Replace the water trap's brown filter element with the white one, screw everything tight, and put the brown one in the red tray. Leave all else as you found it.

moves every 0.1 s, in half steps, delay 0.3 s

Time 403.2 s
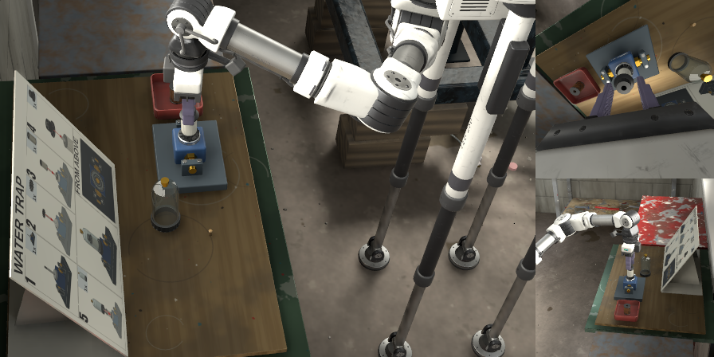C550 R486795542501600500500500400042e570763524

R500500500500384500500
R500500500500382500500
R500500500500382500500e510466510
R500498500500382500500
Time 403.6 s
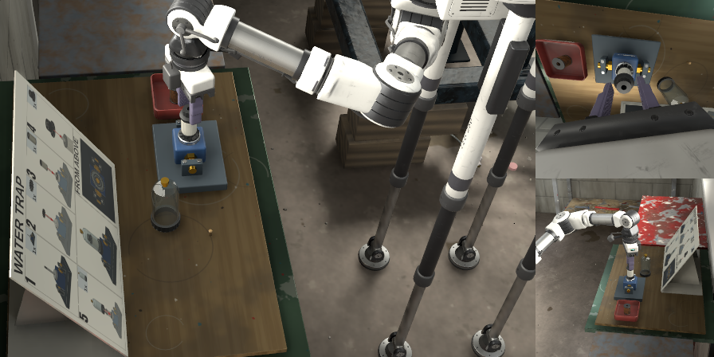C550 R486795542501600500564500423042e572759524

R500498500500384500500
R500500500500384500500
R500500500500382500500e502496501
R499500502500382500500
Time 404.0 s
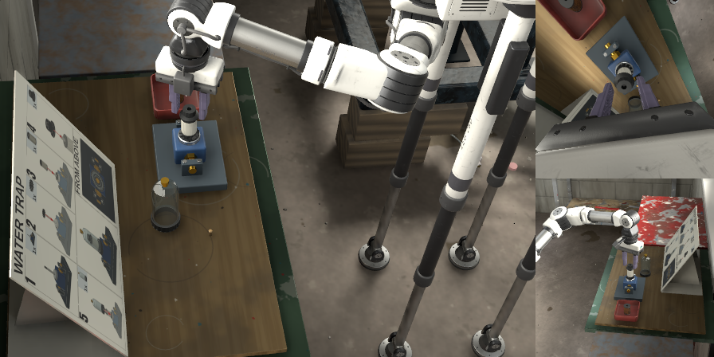C550 R486795542500600500599500485042e573754526

R499502502500384500500e498508496
R500500500500384500500
R500500500500382500500e499504497
R500500500500382500500e500500500
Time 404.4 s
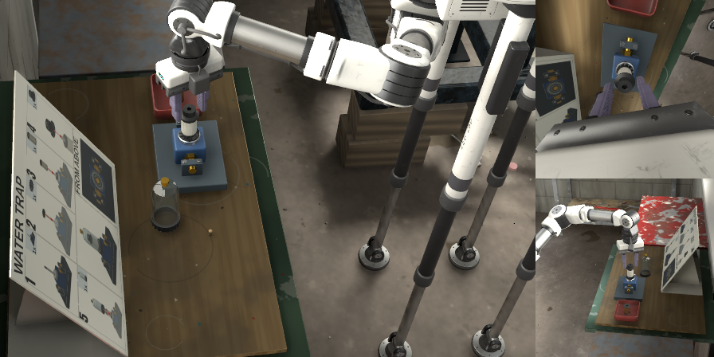C550 R485795542500600500572500570042e574751527

R499500502500382500500e500502500
R500500500500382500500e501504498
R500500500500384500500
R500500500500384500500e499506497
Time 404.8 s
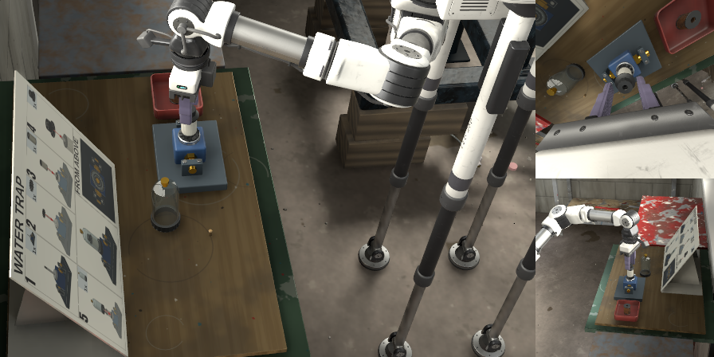C550 R485795542500600500497500600042e574751527

R502500501500382500500
R500500500500382500500e498504499
R501500498500382500500e498502499
R500500500501384498500e497500501
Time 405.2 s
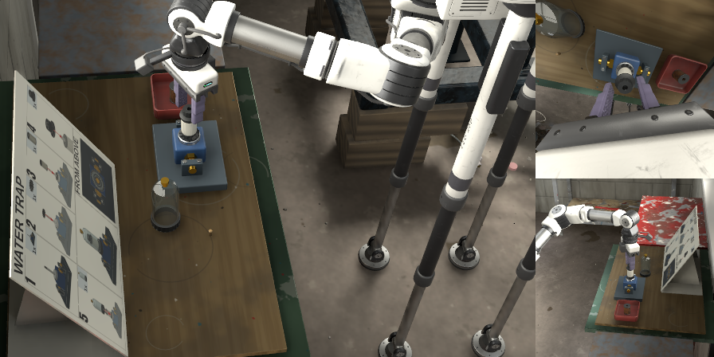C550 R486795542500600500425500566042e574751527

R500500500501384498500e498502499
R499500502500384500500
R499500502500382500500e502498501
R500500500500382500500e500500500
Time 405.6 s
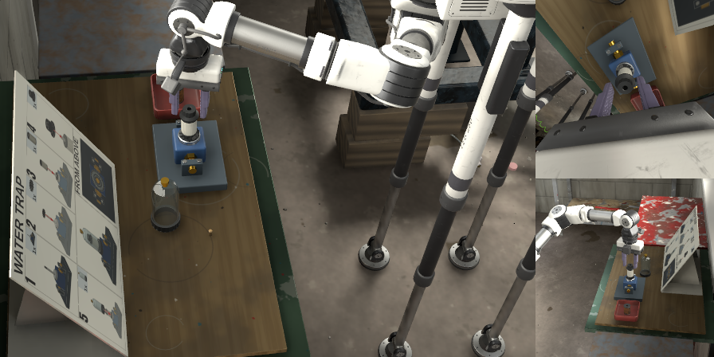C550 R486795542501600500401501490042e574751527

R500500500500390500471
R500500500500426500500
R502500501500464500500
hold
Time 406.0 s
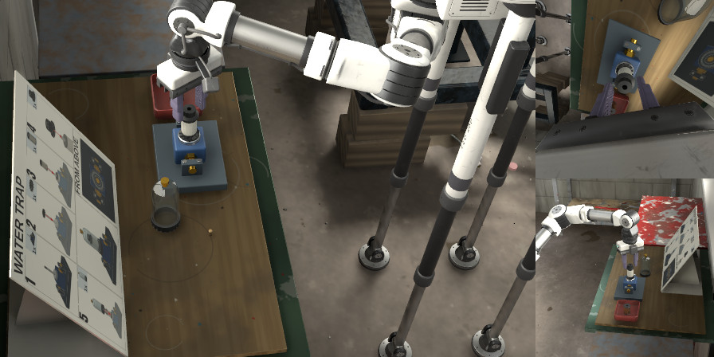C550 R485795542500600500439500421042e574750527

hold
hold
R500500500
hold
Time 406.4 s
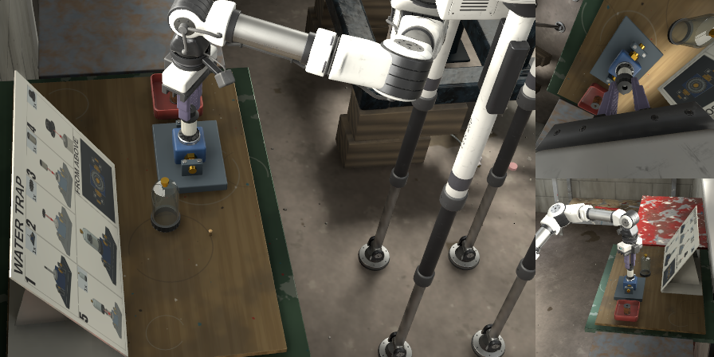C550 R486795542500600500452500412024e575749528

hold
R500500500500546500500
R500500500500592500500
R500500500500616500500
R500500500500616500500e491536488
R500500500500618500500
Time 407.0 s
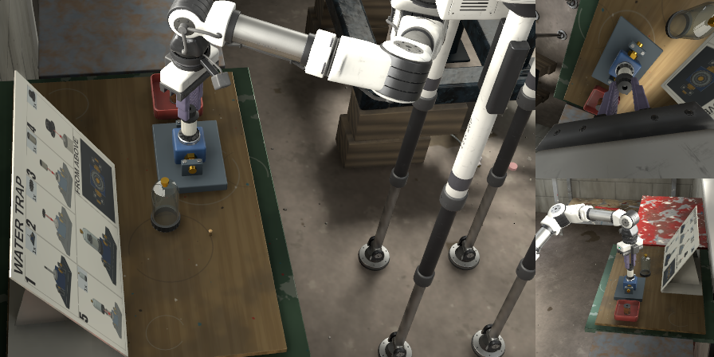C550 R486795542500600500428500431024e574751527

R500500500500618500500
R500500500500618500500
R500500500500618500500
R500500500500618500500e498512496
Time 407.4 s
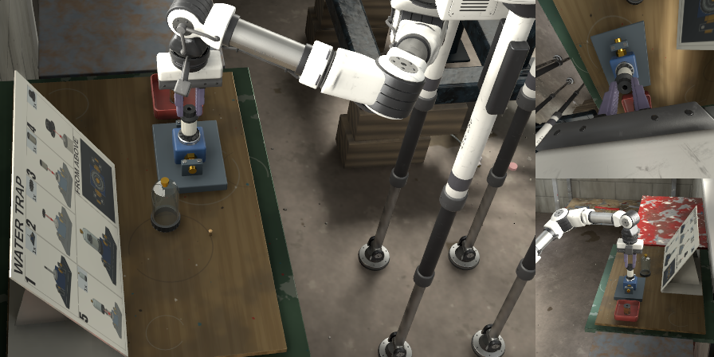C550 R486795542500600500400500506024e572758525

R500500500500618500500e500500500
R500500500500618500500
R500500500502618501500e503500499
R500500500502618501500e504496500
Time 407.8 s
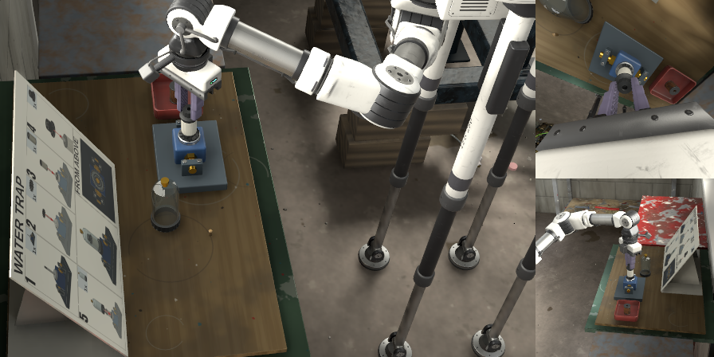C550 R486795542501600500437500578024e571760524

R500500500500618500500
R500500500500618500500e500502500
R500500500502618501500e503498499
R500500500502618501500
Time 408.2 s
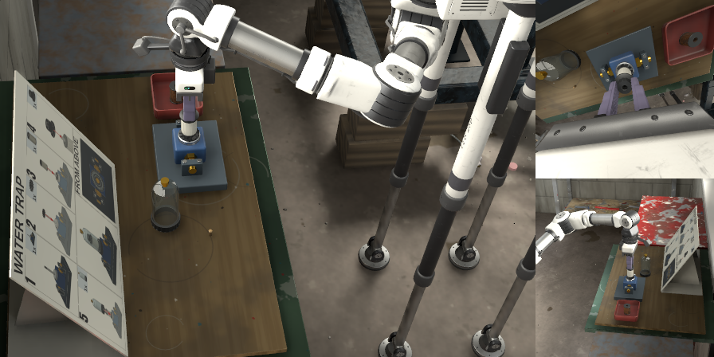C550 R486795542501600500504500600024e571760524

R500500500502618501500e500500500
R500500500502618501500e502496501
R500500500500618500500
R500500500500618500500e500502500
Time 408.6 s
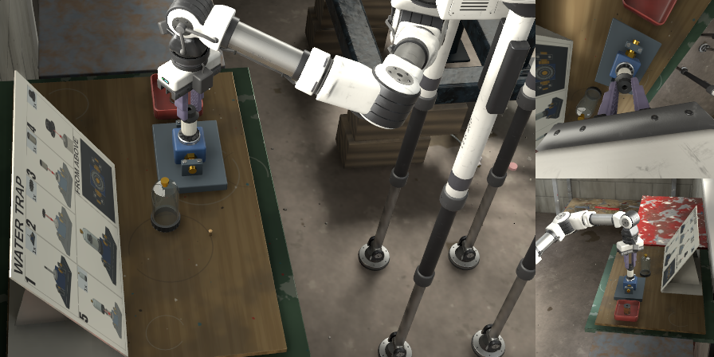C550 R486795542500600500576500564024e571761524

R500500500500618500500e502496501
R500500500500618500500
R500500500502618501500e500498500
R500500500502618501500e504494500
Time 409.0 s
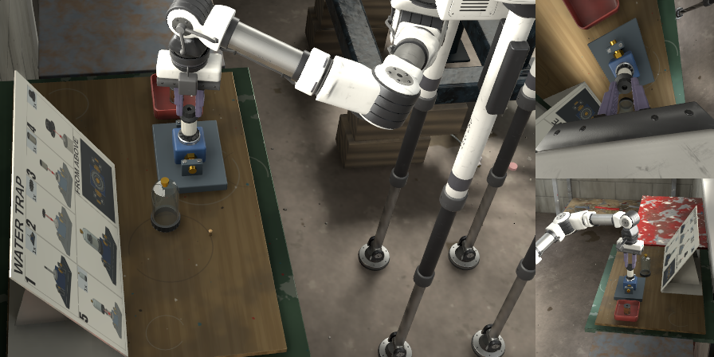C550 R486795542501600500597499477024e571760524

R500500500502618501500
R500500500502618501500
R500500500502610501518
R500500500502572501500
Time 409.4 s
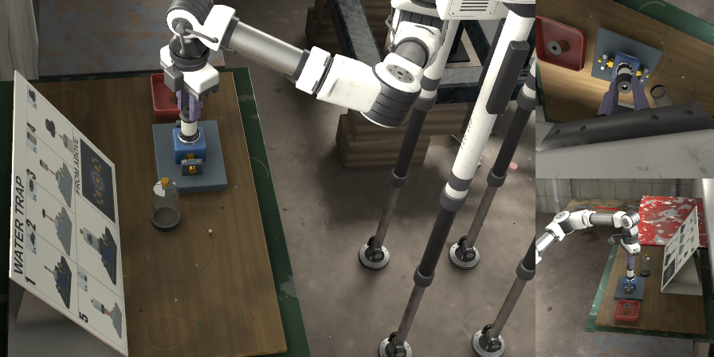C550 R486795542501600500549500413024e571761524

hold
hold
R500500500500500500500
hold
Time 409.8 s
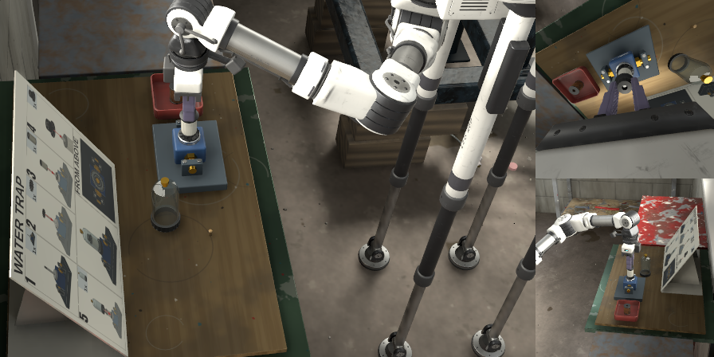C550 R486795542501600500498500400035e570764523

R500500500500492500500
R500500500500454500500
R500500500500412500500
R500500500500388500500
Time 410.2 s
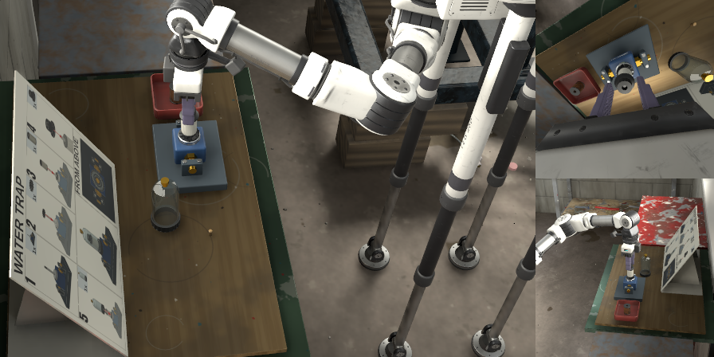C550 R486795542501600500500500400042e570764523

R500500500500382500500
R500500500500382500500e509470508
R500500500500382500500
R500498500500382500500
